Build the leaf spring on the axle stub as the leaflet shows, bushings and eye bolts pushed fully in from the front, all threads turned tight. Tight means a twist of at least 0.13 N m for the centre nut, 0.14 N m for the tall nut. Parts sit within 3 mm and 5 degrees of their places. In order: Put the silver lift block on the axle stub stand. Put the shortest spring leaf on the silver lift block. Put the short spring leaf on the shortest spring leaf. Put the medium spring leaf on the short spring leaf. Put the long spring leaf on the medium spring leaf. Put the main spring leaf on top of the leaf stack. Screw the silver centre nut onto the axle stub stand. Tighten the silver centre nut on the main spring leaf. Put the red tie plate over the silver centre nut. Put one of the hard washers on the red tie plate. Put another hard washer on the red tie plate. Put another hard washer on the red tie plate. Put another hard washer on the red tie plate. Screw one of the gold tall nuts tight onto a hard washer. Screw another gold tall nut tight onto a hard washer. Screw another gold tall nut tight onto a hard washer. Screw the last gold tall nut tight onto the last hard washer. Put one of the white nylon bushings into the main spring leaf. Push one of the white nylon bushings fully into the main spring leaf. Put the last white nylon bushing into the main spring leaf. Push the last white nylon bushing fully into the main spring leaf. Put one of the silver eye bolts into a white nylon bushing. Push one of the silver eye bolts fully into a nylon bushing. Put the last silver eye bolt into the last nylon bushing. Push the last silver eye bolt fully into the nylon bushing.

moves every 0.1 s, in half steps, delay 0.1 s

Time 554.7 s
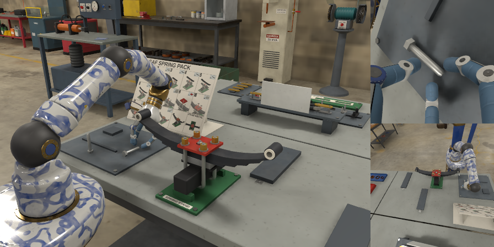C522 R454635539463581454550559563034t500475647i522512646m478512646e449553502

R493476491531500475500
R489478487531500475500
R486482482530500477500
R484486480530500477500
R484488478530500477500
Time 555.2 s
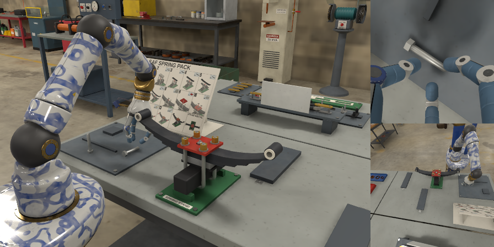C522 R452631537483596478559528575034t500475647i522512646m478512646e439529489

R482490480529500477500
R486492482524500480500
R489494487518500486500
R495496493509500493500
hold
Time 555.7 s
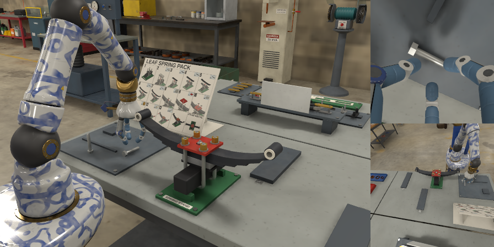C522 R449629533499600500562501579034t500475647i522512646m478512646e429516475

hold
R489508487500500500500
R479518474t500504498i495498498m505498498
R479522472t500501500i499500500m501500500
R484522478500502500500t500504499i495497498m505497498
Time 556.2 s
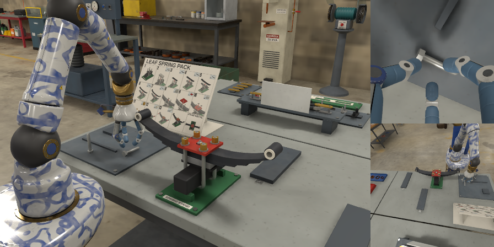C522 R446631529500600500562500579030t500477646i520512646m480511646e427515473

R491524489t500508497i490494496m510494496
R496524498t500499501i501501501m498501501
R500526500
R500522500
R500514498m497502501
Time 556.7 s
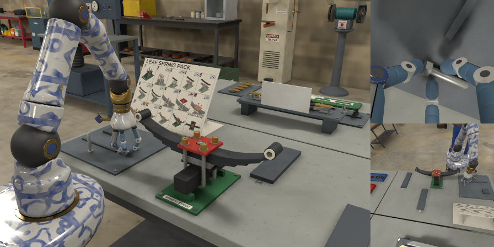C522 R444638527500600500563500578028t500477647i519511646m481511646e428516475

Rt500499500
hold
Rt500504500i498498500m502499500
Rt500505500i496497500m504498500
Rt500505500i496497500
Rt500506500i495498500m504498500
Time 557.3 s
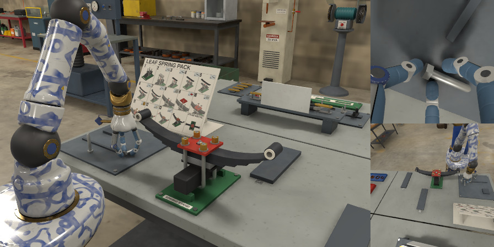C522 R444639527500600500562500578027t500479647i519511647m481511647e428516476

Rt500505500i495498500m504497500
Rt500506500i495498500m504497500
Rt500506500i495497500m504497500
Rt500501500i495497500m505498500
Rt500505497i494496496m507496496
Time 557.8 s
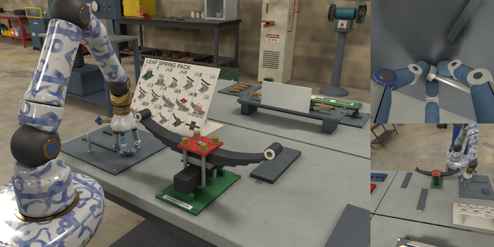C522 R444639527500600500562500578014t500486647i513508647m486508647e428516476

Rt500514492i483489489m517490489
Rt500523486i475485480m526485480
Rt500524486i474484479m526484480
Rt500523486
hold
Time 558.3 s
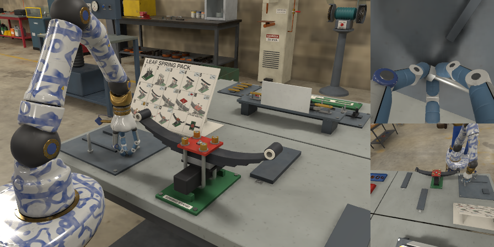C522 R444639527500600500562500578009t500488646i510507646m488507646e428516476

hold
R500486500
R500472500
R500456500
R500442500500498500500
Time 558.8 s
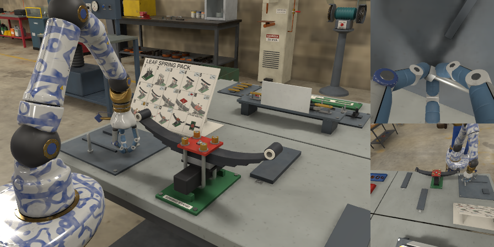C522 R444635527500600500563500578009t500488646i510507646m488507646e428515474

R500420500500496500500
R500402500500496500500
R500392500500496500500
R502390500500496500500
R508390497500496498500
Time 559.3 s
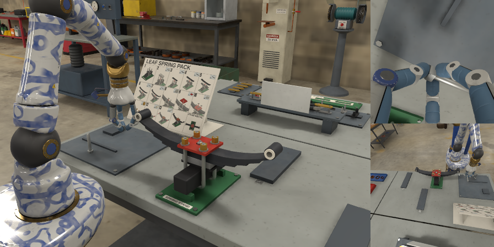C522 R444612527500600501560499580009t500488646i510507646m488507646e422509463

R519392490500496498500i476483480m525483480
R538404480500494500500
R557418470500494500500
R576442460502494500500
R589464451
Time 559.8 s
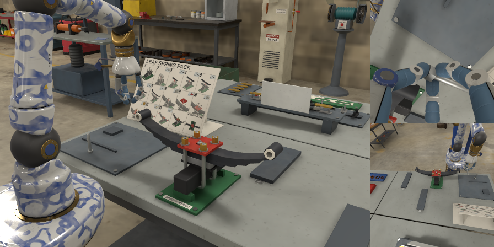C522 R454587522501600502556498583009t500488646i510507646m488507646e418506452

R596484447500496498500
R596498445500496498500
R592504441500496498500
R589504435500496498500
R584504428500496498500
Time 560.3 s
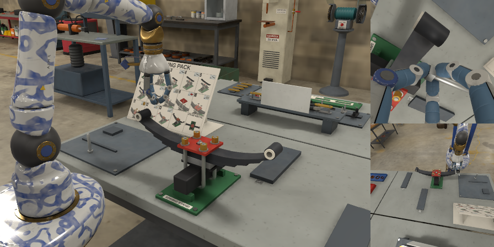C522 R478585508501600503553497585009t500488646i510507646m488507646e421506450

R580506424500496498500t500522486i476482480m524483481
R575504417500496498500
R569504413500496498500
R561504410500496498500
R556504407500496498500
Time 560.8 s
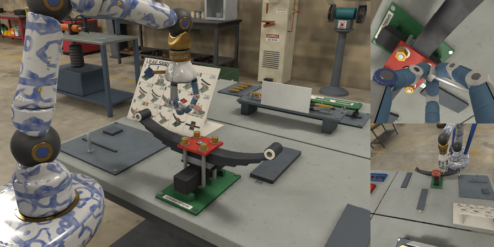C522 R498586487502600504549496587009t500488646i510507646m488507646e427507448

R554504405500496498500
R552504403500496498500
R552504403500496500500
R552504403500496500500
R554506403500496498500
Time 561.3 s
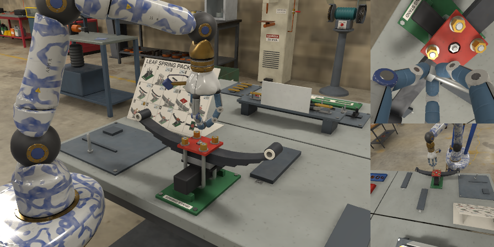C522 R512587462502600505546495589009t500488646i510507646m488507646e433508446

R554506403498496498500
R552504405498496498500i477482480m524482480
R552504405500496498500
R550506405500496498500
R547508410
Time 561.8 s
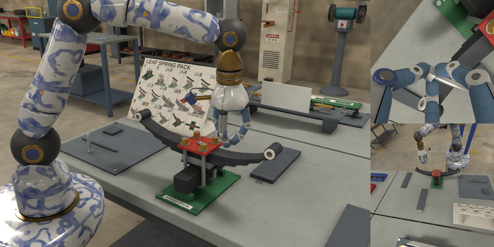C522 R527588437503600506542494590009t500488646i510507646m488507645e445512442

R535520435500498500500
R520532466
R507524489500498498500m523482481
R500508496
hold
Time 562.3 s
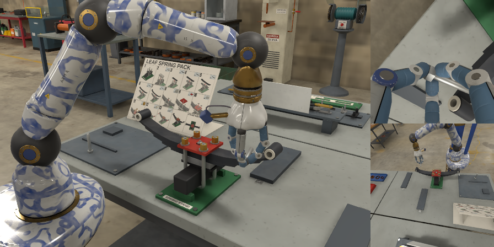C522 R533594425503600506541493591009t500488646i510506646m488507645e454517438

hold
R508502497498510502500
R515504491496518502500
R519506488494524501500
R521504488494526503500
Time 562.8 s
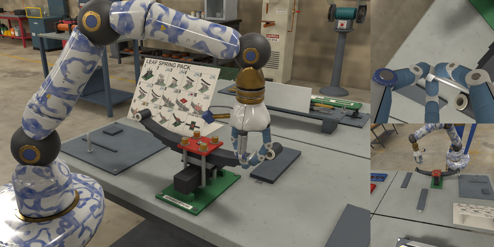C522 R535594423502600504548495587009t500488646i510506646m488506645e456518439

R517504492496522504500
R514504497496516502500
R512500505498508500500i478482481
R513500511
R513500513
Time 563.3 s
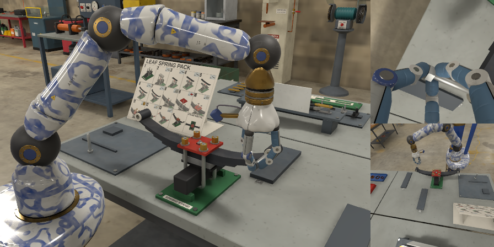C522 R539595423501600500561499579009t500488646i510506646m488506645e461522440

R511500513
R507500509
hold
hold
hold
R507498509
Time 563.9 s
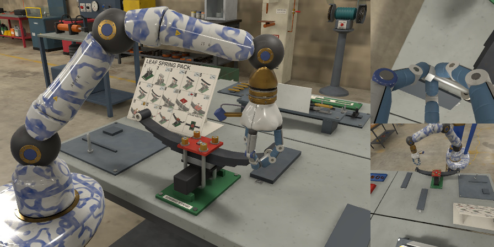C522 R541595425501600501561499579009t500487646i510506645m488506645e462523441

R514498518
R516500524
R516500524
R516500522
R516500522t500518490i483487487m518487487
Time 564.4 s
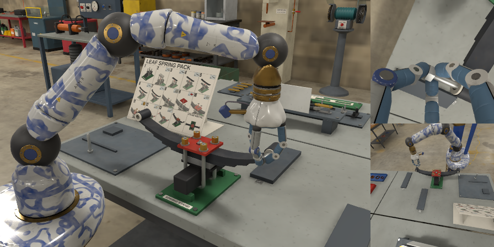C522 R545595429501600500561499579009t500487646i510506645m488506645e465525442

R511500513t500506497i494495496m506495496
R504500504t500499500i501500500m499500500
Rt500499500i501500500m499500500
Rt500499500i501501500m499501500
Rt500498499i502501499m499501499
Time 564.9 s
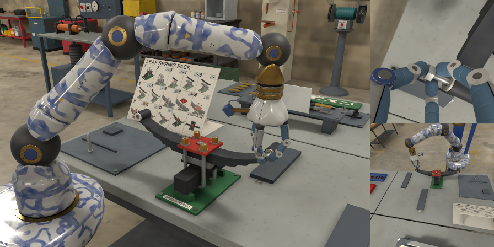C522 R547595432501600501561499579014t500485647i512508646m486507646e467527443

Rt500494500i505503500m495503500
Rt500488500i512506500m489507500
Rt500487500i513506501m489507501
hold
Rt500496500
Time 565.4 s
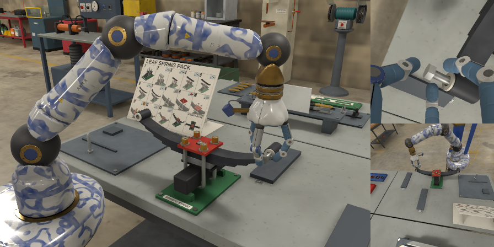C522 R547595432501600501561499579039t500472647i523513646m476514646e467527443

hold
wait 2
R500498500
R502498502
R504500504
R505500507
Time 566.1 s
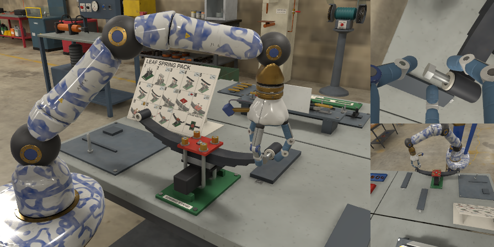C522 R547595432501600501561499579044t500470647i526515647m474515646e467527443

R507500509
R511498511
R513500515
R511500515
R511500515
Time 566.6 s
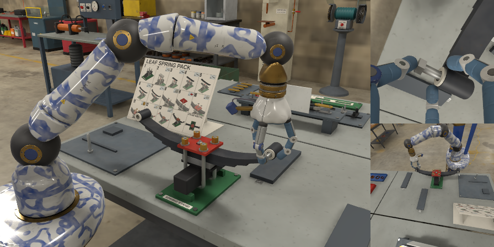C522 R549595435501600501561499579044t500470647i526515647m474515646e469529444

R513500515
R512500517
R512502517
R511500515
R511500515
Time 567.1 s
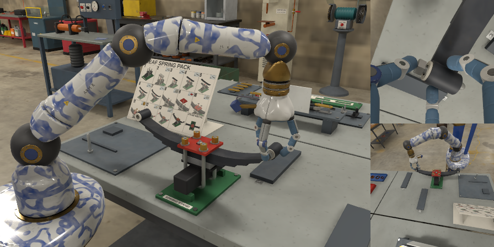C522 R552595439501600501561499579044t500470647i526515647m474515646e471532445

R511500515
R509500511
Rt500505499
hold
Rt500508498
R502500502t500509498
R496500496t500510497
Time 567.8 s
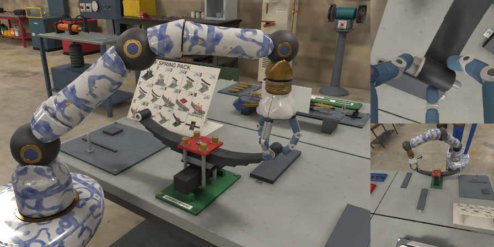C522 R554595441501600500561499579048t500465648i526515647m474515646e473534445

R489500489t500511497
R485500486t500510497
R486498484t500507498
R491498489
Rt500497501
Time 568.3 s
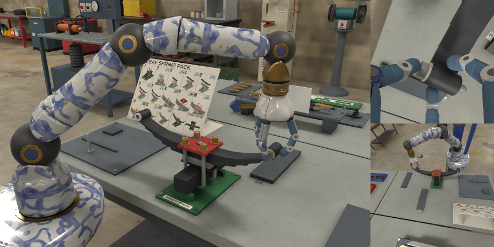C522 R551595438501600501561499579040t500475645i526515647m474515646e471531445

Rt500494502
hold
R500496500
R500476500
R500456500
